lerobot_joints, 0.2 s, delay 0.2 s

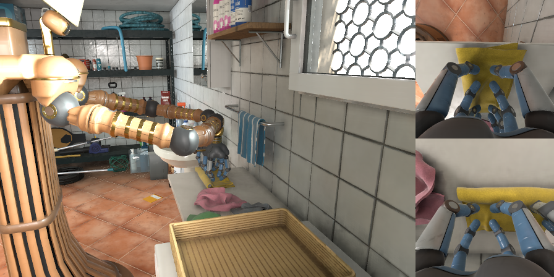R joints 26 75 -89 87 75 -90 18, 731 -55 46, 0 0 -100, 74 68 0, 39, tips 0 -30 179, 29 0 178, 0 29 179, -29 0 178. L joints 29 75 -89 87 75 -90 -80, 738 85 44, 0 0 -100, 74 68 0, 39, tips 0 30 178, 30 0 179, 0 -29 178, -30 0 179. Torso joints 279. Base. Camera 264 -1393 611, 29 92 -25, 95 -31 -1
{"right_j1.pos": 26.3, "right_j2.pos": 75.2, "right_j3.pos": -89.1, "right_j4.pos": 86.7, "right_j5.pos": 75.1, "right_j6.pos": -89.7, "right_j7.pos": 17.8, "right_grip.pos": 20, "right_thumb_x.pos": 0.0, "right_thumb_y.pos": -29.7, "right_thumb_z.pos": 178.5, "right_index_x.pos": 29.5, "right_index_y.pos": 0.2, "right_index_z.pos": 178.3, "right_middle_x.pos": -0.1, "right_middle_y.pos": 29.3, "right_middle_z.pos": 178.6, "right_ring_x.pos": -29.3, "right_ring_y.pos": 0.1, "right_ring_z.pos": 178.5, "left_j1.pos": 28.7, "left_j2.pos": 74.8, "left_j3.pos": -88.9, "left_j4.pos": 86.6, "left_j5.pos": 74.7, "left_j6.pos": -90.1, "left_j7.pos": -79.7, "left_grip.pos": 20, "left_thumb_x.pos": 0.0, "left_thumb_y.pos": 29.8, "left_thumb_z.pos": 178.5, "left_index_x.pos": 29.7, "left_index_y.pos": 0.1, "left_index_z.pos": 178.9, "left_middle_x.pos": -0.4, "left_middle_y.pos": -28.9, "left_middle_z.pos": 178.2, "left_ring_x.pos": -29.7, "left_ring_y.pos": 0.0, "left_ring_z.pos": 178.9, "t1.pos": 279.1, "forward.pos": 0.0, "left.pos": 0.0, "turn_left.pos": 0.0}

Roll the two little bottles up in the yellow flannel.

{"right_j1.pos": 26.7, "right_j2.pos": 75.0, "right_j3.pos": -89.3, "right_j4.pos": 87.9, "right_j5.pos": 74.9, "right_j6.pos": -89.8, "right_j7.pos": 18.5, "right_grip.pos": 20, "right_thumb_x.pos": 0.0, "right_thumb_y.pos": -30.1, "right_thumb_z.pos": 178.4, "right_index_x.pos": 29.9, "right_index_y.pos": 0.2, "right_index_z.pos": 178.5, "right_middle_x.pos": -0.1, "right_middle_y.pos": 30.0, "right_middle_z.pos": 178.7, "right_ring_x.pos": -30.0, "right_ring_y.pos": 0.1, "right_ring_z.pos": 178.3, "left_j1.pos": 29.3, "left_j2.pos": 74.9, "left_j3.pos": -89.4, "left_j4.pos": 87.9, "left_j5.pos": 74.7, "left_j6.pos": -90.0, "left_j7.pos": -78.8, "left_grip.pos": 21, "left_thumb_x.pos": 0.0, "left_thumb_y.pos": 30.0, "left_thumb_z.pos": 178.5, "left_index_x.pos": 30.1, "left_index_y.pos": 0.1, "left_index_z.pos": 179.1, "left_middle_x.pos": 0.6, "left_middle_y.pos": -30.8, "left_middle_z.pos": 179.3, "left_ring_x.pos": -30.2, "left_ring_y.pos": 0.0, "left_ring_z.pos": 179.2, "t1.pos": 280.2, "forward.pos": 0.0, "left.pos": 0.0, "turn_left.pos": 0.0}
